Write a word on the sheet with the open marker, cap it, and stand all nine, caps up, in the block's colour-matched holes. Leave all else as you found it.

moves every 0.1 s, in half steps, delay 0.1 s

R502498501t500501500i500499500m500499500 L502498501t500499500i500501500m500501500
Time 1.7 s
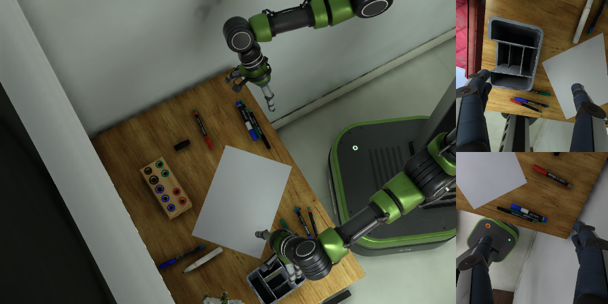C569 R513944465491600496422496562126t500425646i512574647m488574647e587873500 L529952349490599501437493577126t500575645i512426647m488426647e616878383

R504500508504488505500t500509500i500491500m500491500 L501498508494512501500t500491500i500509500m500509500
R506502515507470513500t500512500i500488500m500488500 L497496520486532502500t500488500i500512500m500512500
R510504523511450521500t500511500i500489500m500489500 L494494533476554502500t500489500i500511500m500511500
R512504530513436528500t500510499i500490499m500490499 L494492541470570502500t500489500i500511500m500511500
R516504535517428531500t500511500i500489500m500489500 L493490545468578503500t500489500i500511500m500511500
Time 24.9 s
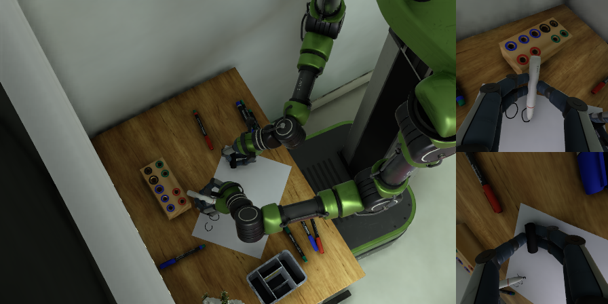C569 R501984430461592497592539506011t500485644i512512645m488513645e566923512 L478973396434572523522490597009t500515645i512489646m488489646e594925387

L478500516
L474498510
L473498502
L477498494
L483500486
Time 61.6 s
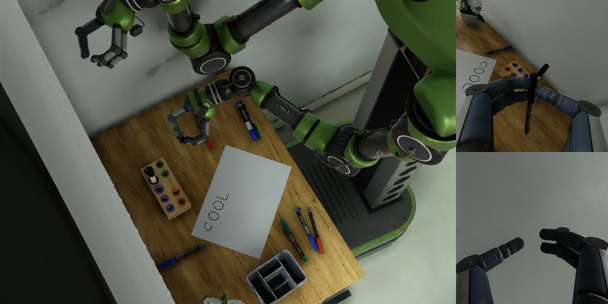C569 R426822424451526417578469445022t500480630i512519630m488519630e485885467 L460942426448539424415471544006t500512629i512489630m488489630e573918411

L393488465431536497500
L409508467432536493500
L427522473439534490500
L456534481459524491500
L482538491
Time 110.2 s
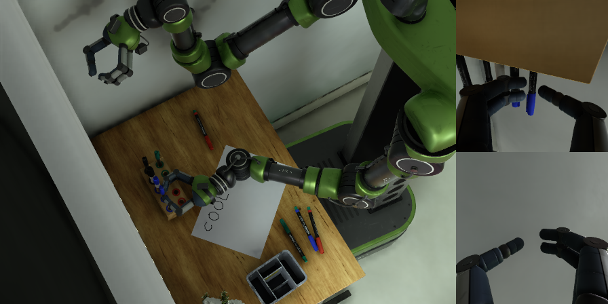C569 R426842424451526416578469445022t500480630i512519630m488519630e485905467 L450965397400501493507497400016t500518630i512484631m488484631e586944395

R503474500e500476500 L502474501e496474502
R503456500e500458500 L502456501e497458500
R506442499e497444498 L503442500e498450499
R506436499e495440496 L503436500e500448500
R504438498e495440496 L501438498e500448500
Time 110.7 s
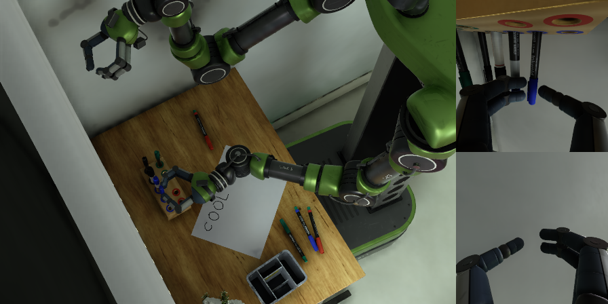C569 R426832424451526416578470445022t500480630i512519630m488519630e485896466 L450955397400501493507497400016t500518630i512484631m488484631e586936395

R503444500e498446499 L501444498e497448500
R503448500e500448500 L501448498e497448500
R503448500e500448500 L503446500e497448500
R503448500e500448500 L503446500e497448500
R503448500e501450498 L503448500e497448500
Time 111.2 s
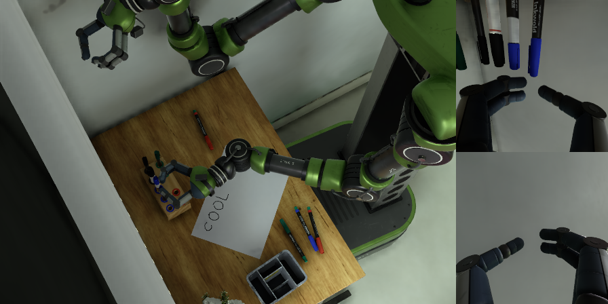C569 R426821424451526417578469445022t500480630i512519630m488519630e484885466 L450944397400501493507497400016t500518630i512484631m488484631e586925395

R503450500e503450500 L503450500e497448500
R503454500e504454501 L503454500e496448502
R503462500e509462502 L503462500e493450502
Le494466501
hold
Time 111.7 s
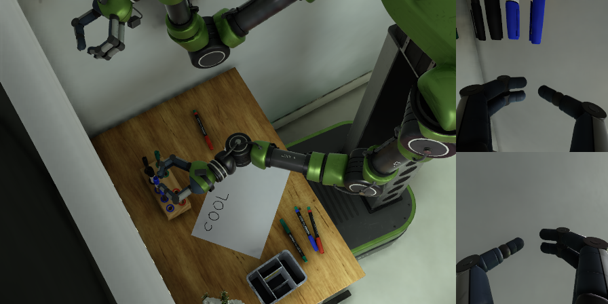C569 R426812424451526417578469445022t500480630i512519630m488519630e485876467 L450935397400501493507497400016t500518630i512484631m488484631e586914395

hold
R504496498
hold
hold
L501476496501498498500
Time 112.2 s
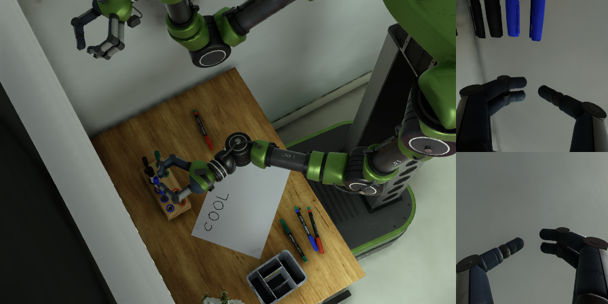C569 R426812424451526417578469445022t500480630i512519630m488519630e486876467 L450935397400501493507497400016t500518630i512484631m488484631e586914395

R506500499 L495452491505496496500
R517514491504498501500 L491414483512494494500
R532536479508494503500 L486386476518492494500
R553564465512490504500 L487364472519494492500
R568588454516488505500 L487354467520496490500
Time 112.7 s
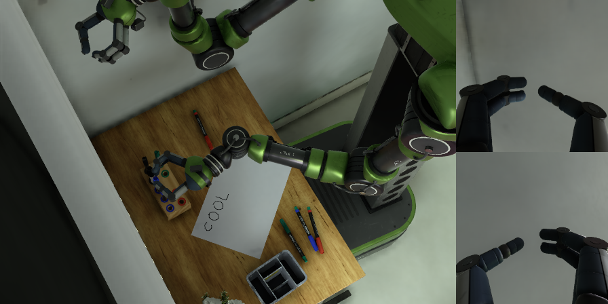C569 R430817421453528416580472446022t500480630i512519630m488519630e490880465 L448917393401506489511505401016t500518630i512484631m488484631e585914394

R582602447519486505500 L491350465521500489500
R589610445521484506500 L493348464521502489500
R591610445521482506500 L497348465520506490500
R593612446523482506500 L498350463517508491500
R592612447523482506500 L502350461517512491500
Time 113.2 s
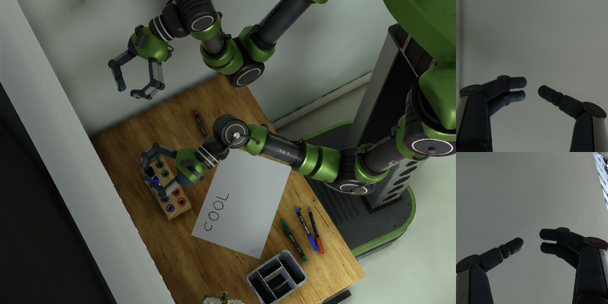C569 R448841409462539416587484453022t500480630i512519630m488519630e510897462 L446885385401516493510519402016t500518630i512484631m488484631e576911394

R592612450525482504500 L505350461516516492500
R594612451523480503500 L510352462513520493500
R594610454525480504500 L512352461511522493500
R596612455523480506500 L516352460511524493500
R594612457523480506500 L520352458508526493500
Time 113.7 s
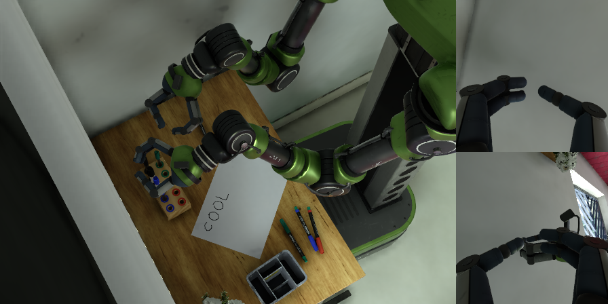C569 R466864399471552420592494462022t500480630i512519630m488519630e529907465 L447856378403521507499528404016t500518630i512484631m488484631e561906391

R595614460523478506500 L525354458504530495500
R594614461523478506500 L529354459501530496500
R594614464525476507500 L531358461501532496500
R594614464525476507500 L531366463498530496500
R594616467525476507500 L528390471498526496500
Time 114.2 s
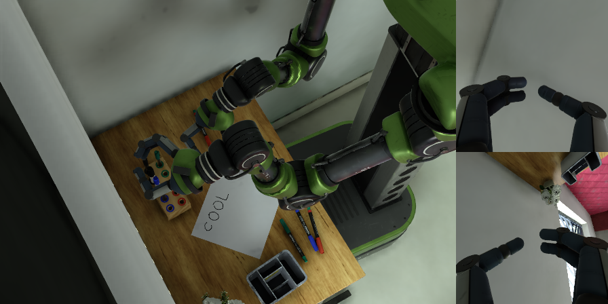C569 R489892390481566427598505479022t500480630i512519630m488519630e551915479 L453822368408525531477531408016t500518630i512484631m488484631e535884374

R595618470524476508500 L523418477497518498500
R592618473523474510500 L514454488497510498500
R590620476523474510500 L508478496
R588620478523474510500
R587622479521472512500
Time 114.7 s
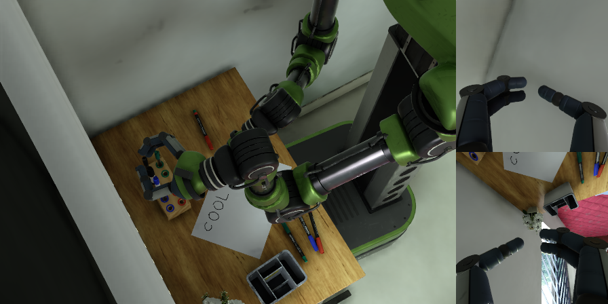C569 R508918384489577438599514499022t500480630i512519630m488519630e559916491 L456812365412527538470530409016t500518630i512484631m488484631e529875366

R586626481523472513500
R584628484522472514500
R579630486520472513500
R577632489520470513500
R573634491520470513500
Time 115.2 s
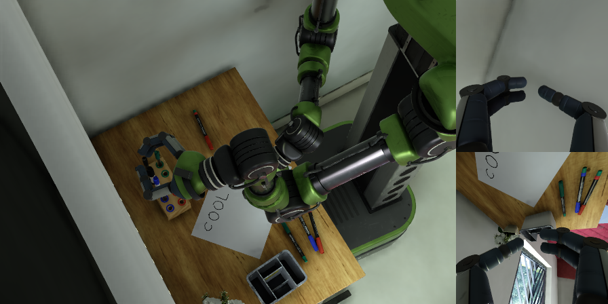C569 R526947380492586449595522523022t500480630i512519630m488519630e560916497 L456812365412527538470530409016t500518630i512484631m488484631e529875366

R566634493519470515500
R555624495517472514500
R545610497516476512500
R528582499511484509500
R514558501
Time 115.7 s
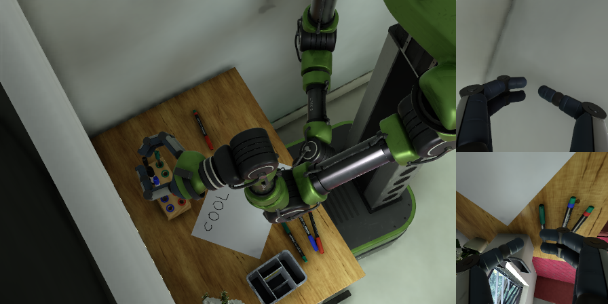C569 R537973379492591460586527544022t500480630i512519630m488519630e559916495 L456812365412527538470530409016t500518630i512484631m488484631e529875366

R504530501
hold
hold
R502498501
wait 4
R500500503 L502498504
R499500504
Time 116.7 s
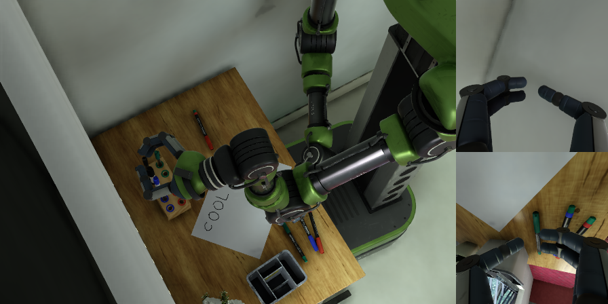C569 R538977379492591460585527545022t500480630i512519630m488519630e559916494 L456812365411527538470530409016t500518630i512484631m488484631e529875366

hold
hold
hold
R500510497525500494500
R499522494549502490500
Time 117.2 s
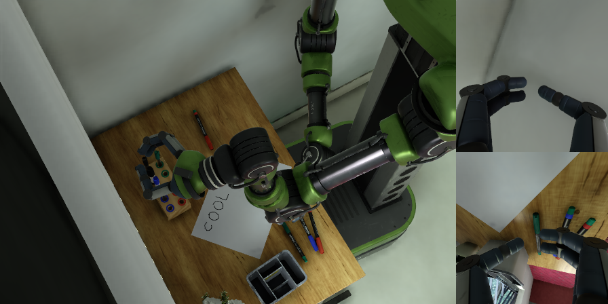C569 R538978380492592463585525545022t500480630i512519630m488519630e559916494 L456812366411527538470530409016t500518630i512484631m488484631e529875367

R500530490561502487500
R502534491557502489500
R502534494542500492500
R501534498525500494500
R503528502
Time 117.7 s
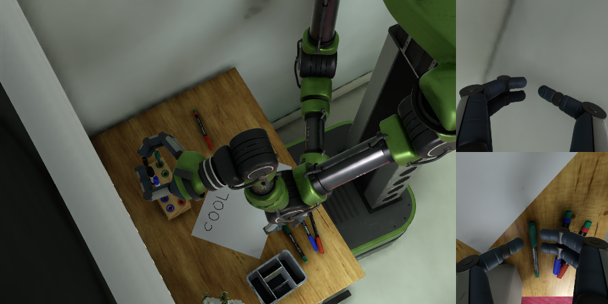C569 R538985378500600498587501550022t500480630i512519630m488519631e558914473 L456812365411527538470530409016t500518630i512484631m488484631e529875367

R502522504
R502512504502500501500
hold
hold
hold
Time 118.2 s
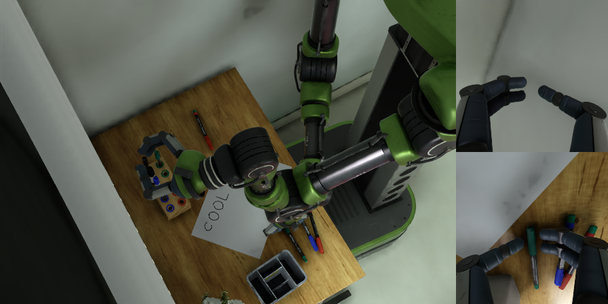C569 R538988379500600501587500549022t500480630i512519630m488519631e558914472 L456812366411527538470530409016t500518630i512484631m488484631e529875367

Rt500505500i500495500m500495500
hold
Rt500505500i500495500m500495500
Rt500505500i500495500m500495500
Rt500505500i500495500m500495500
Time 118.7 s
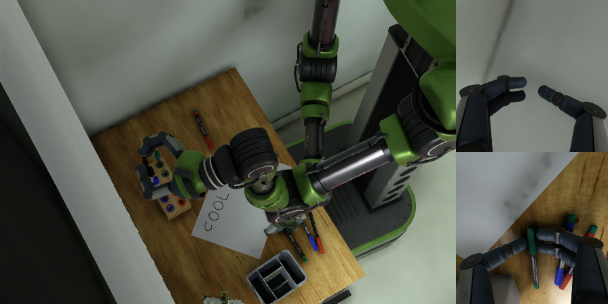C569 R538988379500600500587500549011t500485630i512514631m488514631e558914472 L456812365411527538470530409016t500518630i512484631m488484631e529875367

Rt500505500i500495500m500495500
Rt500501500i500495500m500498500
Rt500502499i500499499m500499499
Rt500504497i500498498m500497498
hold
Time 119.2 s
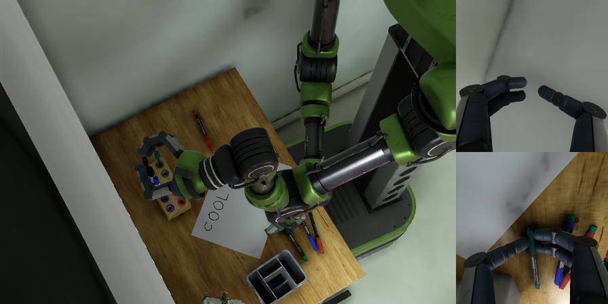C569 R538988379500600500587500549006t500488630i512511631m488511631e558914472 L456812365411527538470530409016t500518630i512484631m488484631e529875367

Ri500497499
hold
hold
hold
R500486500
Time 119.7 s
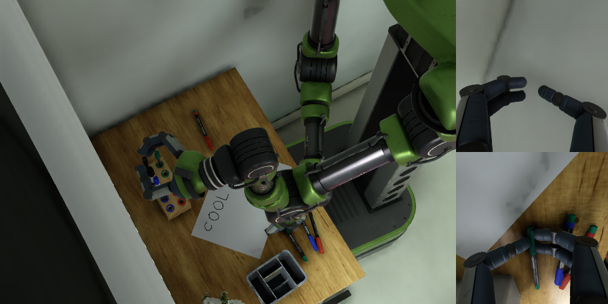C569 R538988379500600500587500549005t500489629i512511631m488511631e558914472 L456812365411527538470530409016t500518630i512484631m488484631e529875367

R499470502
R496454505501496506500
R490444513505492514500
R473434525512482527500
R453426537518474542500
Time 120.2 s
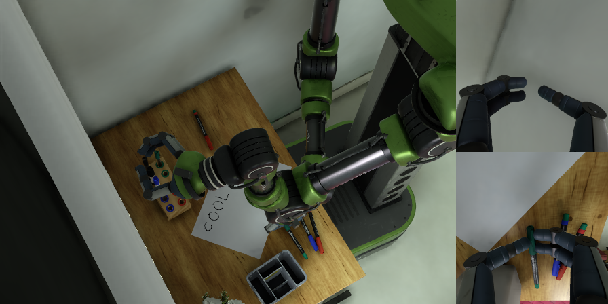C569 R536979380493600503584505553005t500489629i512511631m488511631e558914474 L456812365412527538470530409016t500518630i512484631m488484631e529875367

R433422550523470551500
R419424556527470557500
R406426556528476555500
R395430553528480555500
R389434548527486554500
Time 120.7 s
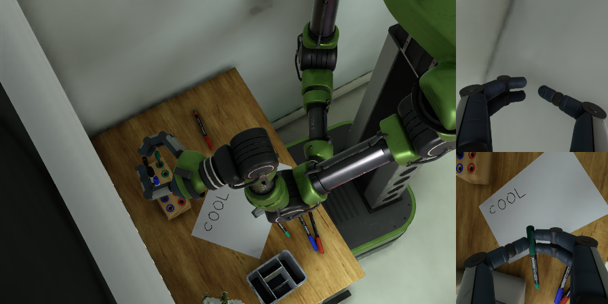C569 R517962392454587516566522572005t500489629i512511631m488511631e558915482 L456812366412527538470530409016t500518630i512484631m488484631e529875367

R385438547527488554500
R383440546528490552500
R380444546528490552500
R379448545529492551500
R377450544532492550500t500503500i500497498
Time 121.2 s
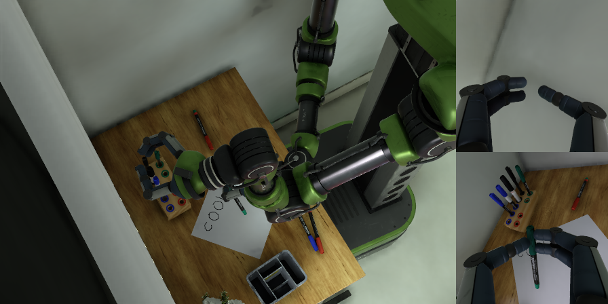C569 R490949402423559526550528582005t500489629i512511631m488511631e558916486 L456812366412527538470530409016t500518630i512484631m488484631e529875367

R376454542536492548500
R374460544539490548500
R376470545544488544500
R379482545548486543500t500504497i500496497m500496498
R394500539549486535500
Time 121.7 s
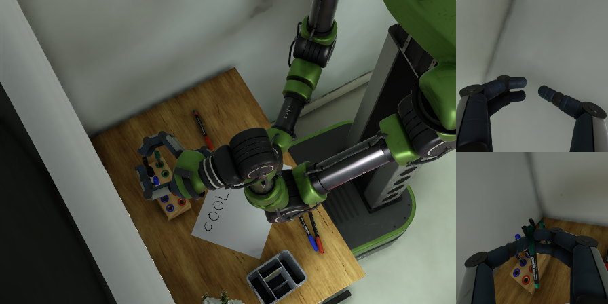C569 R462940411407520532535516592005t500489630i512511631m488511631e557916486 L456812366412527538470530409016t500518630i512484631m488484631e529875367

R414516532547486527500t500505497i500495497m500495498
R448530521533488516500
R479534511t500506497i500494497m500495498
R498526503
hold
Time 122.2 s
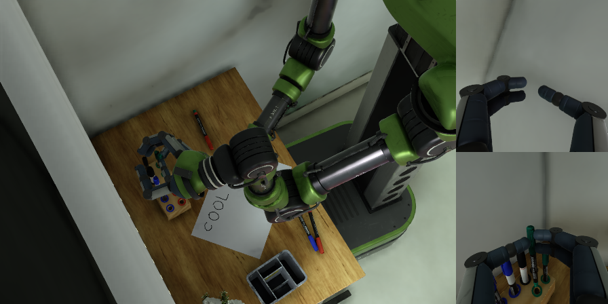C569 R450945416404501527527499596004t500489629i512511631m488511631e555915485 L456812366412527538470530409016t500518630i512484631m488484631e529875367

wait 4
Ri500493496m500494497
hold
hold
R503500502
R503502502500502497500
R503506502
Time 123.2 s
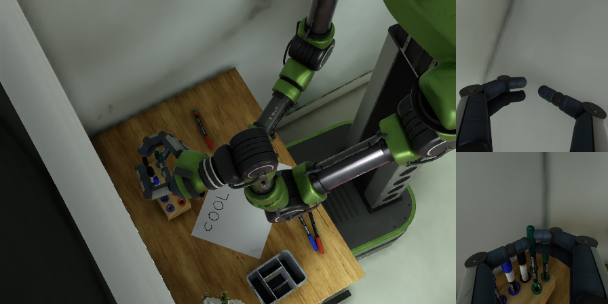C569 R450945416404502527527499596004t500489629i512510631m488510631e555915485 L456812366412527538470530409016t500518630i512484631m488484631e529875367

R502506501
R502508501
R502506501
R502504501
hold
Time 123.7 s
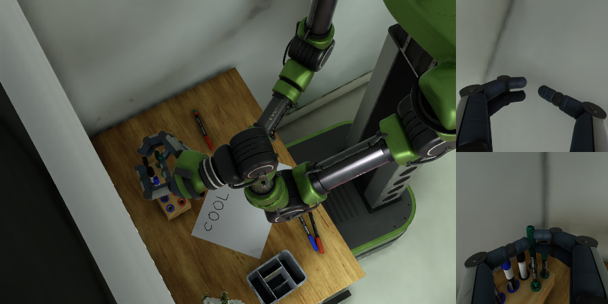C569 R450947416404503528528499596004t500489629i512510631m488510631e555915484 L456812366412527538470530409016t500518630i512484631m488484631e529875367

R503500500
hold
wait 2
R502512501
R502526501
R502538501
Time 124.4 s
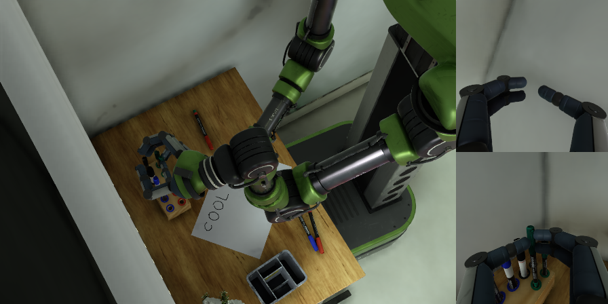C569 R451949416404503528528499596004t500489629i512510631m488510631e554915484 L456812366411527538470530409016t500518630i512484631m488484631e529875367

R500540500
R502536501
R502526501
R502514501
hold
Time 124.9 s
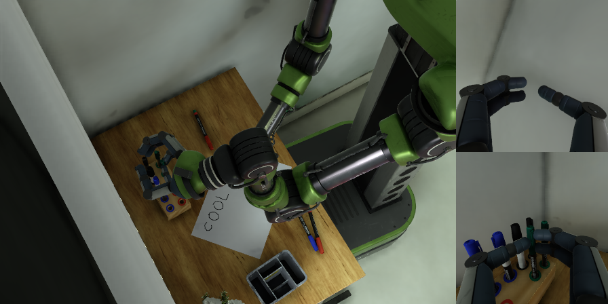C569 R451956415404503528528499596004t500489629i512510631m488510631e552915481 L456812366412527538470530409016t500518630i512484631m488484631e529875367

hold
hold
Rt500504498i500495497m500495497
Rt500501499i500498499m500498499
Rt500499500i500501500m500501500
Rt500498500i500502500m500502500
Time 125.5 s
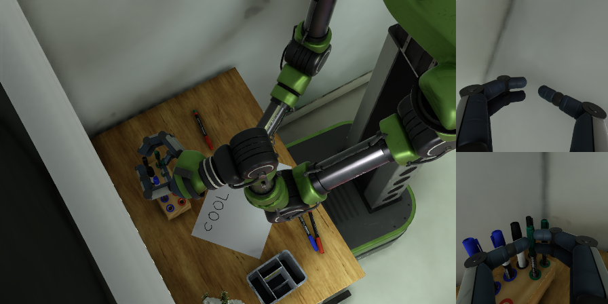C569 R450957416404503528528499596005t500488629i512511631m488511631e552915481 L456812366412527538470530409016t500518630i512484631m488484631e529875367

Rt500497500i500504500m500504500
Rt500496500i500505500m500505500
R502500501t500496500
hold
R504498501
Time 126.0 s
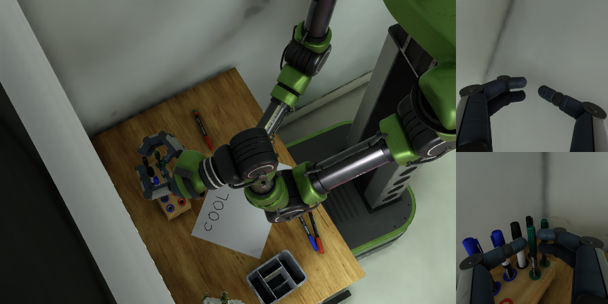C569 R451957416404503528528499596015t500484629i512516631m488516631e552915480 L456812366412527538470530409016t500518630i512484631m488484631e529875367

R514492498
R528486494
R540482491
R549480485496502499500
R566480478484504495500
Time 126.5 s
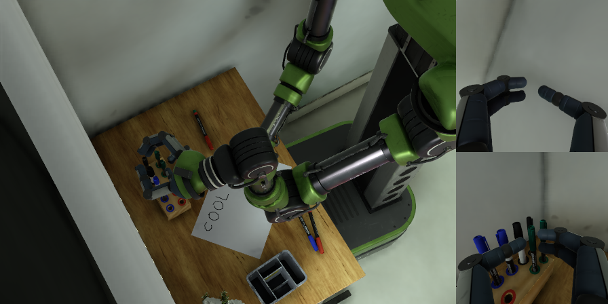C569 R456954414404503528528499596016t500483629i512516631m488516631e554915483 L456812366412527538470530409016t500518630i512484631m488484631e529875367

R583482468469508488500
R603486459454512482500
R617488451447514474500
R626492446447516471500
R629494446447516467500
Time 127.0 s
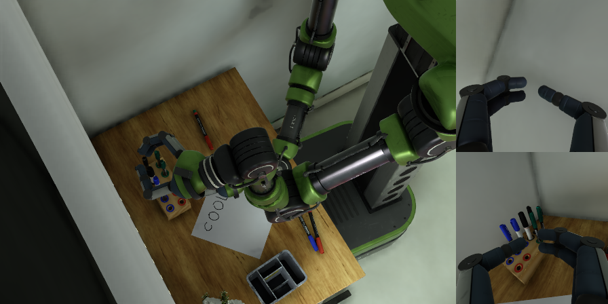C569 R478952405409526531537524590016t500483629i512516631m488516631e557915483 L456812366411527538470530409016t500518630i512484631m488484631e529875367

R629498446450516463500
R630502447451516462500
R629504448454516459500
R629506448455516457500
R628506450457516454500
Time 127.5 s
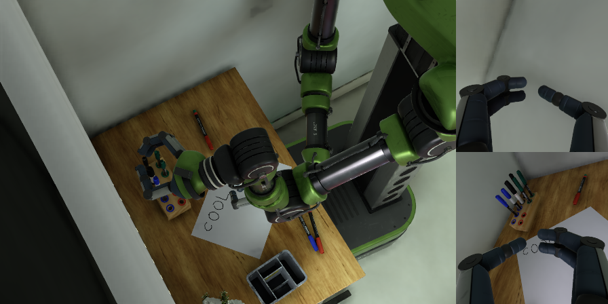C569 R506953393425561525556540572016t500483629i512516631m488516631e559915478 L456812365411527538470530409016t500518630i512484631m488484631e529875367

R627510452460518454500
R627512452460518451500
R625516453460520451500
R624522455461520449500
R620528459462522448500
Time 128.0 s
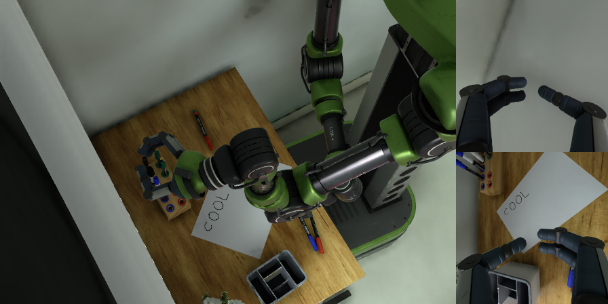C569 R534957382454588510579535551016t500483629i512516631m488516631e562914471 L456812365411527538470530409016t500518630i512484631m488484631e529875367

R615536463465522445500
R608544465465524445500
R593552471469526445500
R577556479473526451500
R549550490481518465500
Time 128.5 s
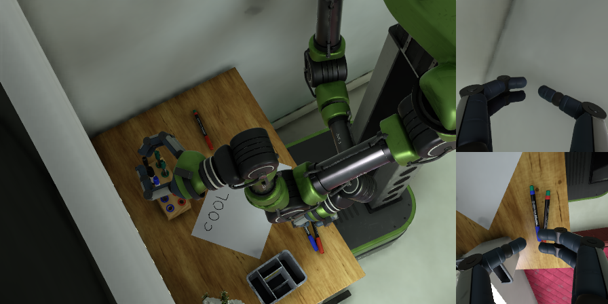C569 R558968374492599491595510529016t500483629i512516631m488516631e563913469 L456812365411527538470530409016t500518630i512484631m488484631e529875367

R524542496489510481500
R507526501
hold
hold
hold
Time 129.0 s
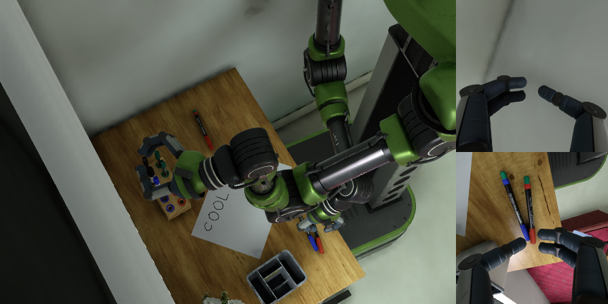C569 R561973373500599486597503524016t500483629i512516631m488516631e563913470 L456812365411527538470530409016t500518630i512484631m488484631e529875367

hold
R507512475506500499500t500498500i500502500m500502500
R515524448513500500500
R520532429517500501500t500498500
R519534431517500501500
R517534442513500500500
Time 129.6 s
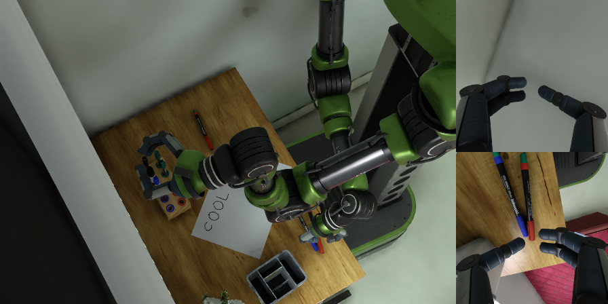C569 R563978365500600494597501524020t500481630i512518631m488518631e565910459 L456812366411527538470530409016t500518630i512484631m488484631e529875367

R512534456510500500500
R508532473
R505532487
R504530495500500500500
R502526501
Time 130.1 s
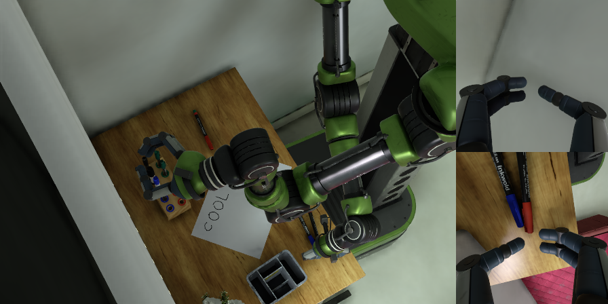C569 R565986357500600500597500524020t500481630i512518631m488518631e568901441 L456812365411527538470530409016t500518630i512484631m488484631e529875367

R499514512
R495506526
R493502535
R493498535 L501498506
R494498531
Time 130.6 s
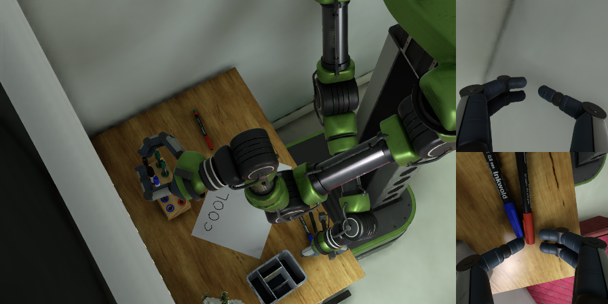C569 R564988361500600500597500524020t500481630i512518631m488518631e567904446 L456812365411527538470530409016t500518630i512484631m488484631e529875367

R495498526
hold
R498500509
hold
hold
hold
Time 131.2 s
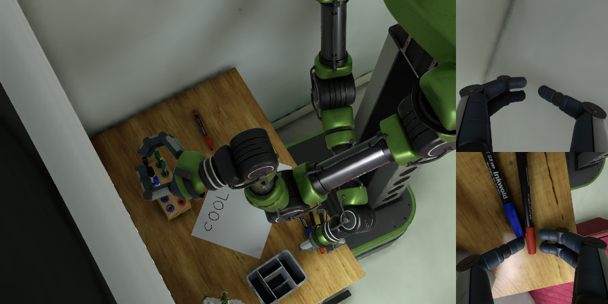C569 R563988364500600500597500524020t500481630i512518631m488518631e566906450 L456812365411527538470530409016t500518630i512484631m488484631e529875367

hold
Rt500504500i500495500m500495500
Rt500505500
Rt500505500i500494500m500494500
Rt500505500i500494499m500494499
Rt500505500i500494499m500494499
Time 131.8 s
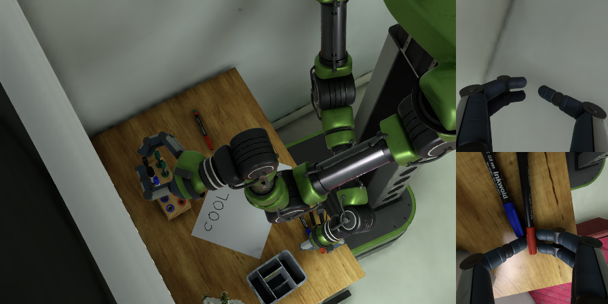C569 R563988364500600500597500524011t500485629i512514631m488514631e566906450 L456812365411527538470530409016t500518630i512484631m488484631e529875367

Rt500500499i500499500m500494500
Rt500502498i500498499m500498499
Rt500505496i500497497m500497497
Rt500508495i500495496m500497496
Rt500507496i500495497m500496497
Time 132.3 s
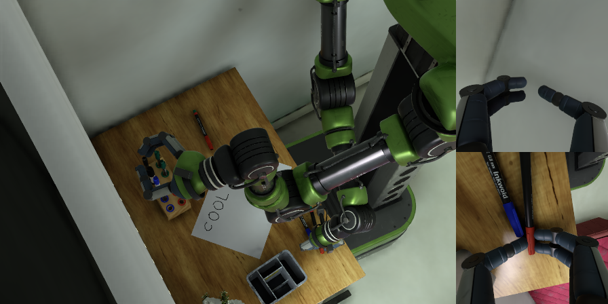C569 R563988364500600500597500524006t500487629i512511630m488510631e566906450 L456812365411527538470530409016t500518630i512484631m488484631e529875367

Rt500506497
hold
Rt500505498
hold
R500496503
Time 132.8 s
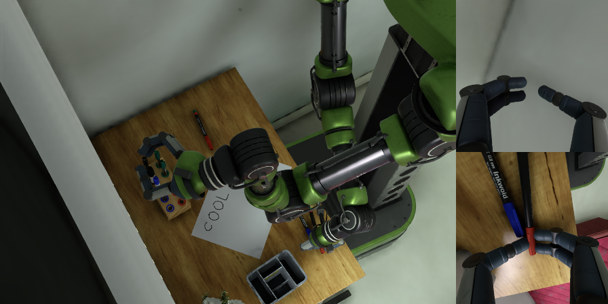C569 R563988364500600500597500524006t500488628i512511630m488511630e566906450 L456812365411527538470530409016t500518630i512484631m488484631e529875367

R500486503
R500472503
R496458505499504502500
R489448507494510505500i500495498m500495498
R471440515483524509500
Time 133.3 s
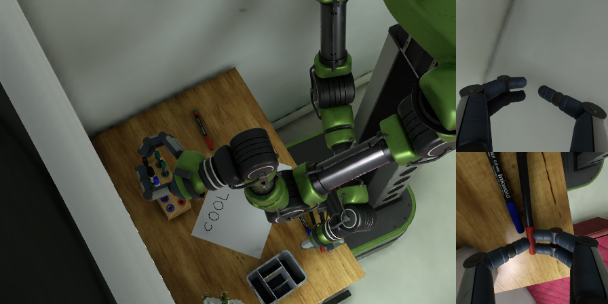C569 R563985364500600500597500524004t500489628i512511630m488510630e566907451 L456812365411527538470530409016t500518630i512484631m488484631e529875367

R450432522473536515500
R427434532466546517500t500505498m500495497
R409436538462550519500
R397444544462552519500
R390450546462550519500
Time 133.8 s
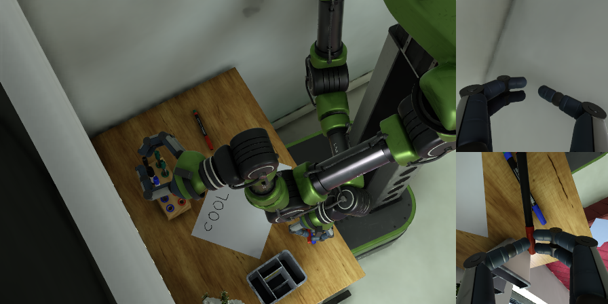C569 R549970369486597480599513493004t500489628i512510631m488510631e562913466 L456812365412527538470530409016t500518630i512484631m488484631e529875367

R386456548465548519500
R385462550465546519500
R384464551465546519500
R384466554465544519500
R383468556468544518500
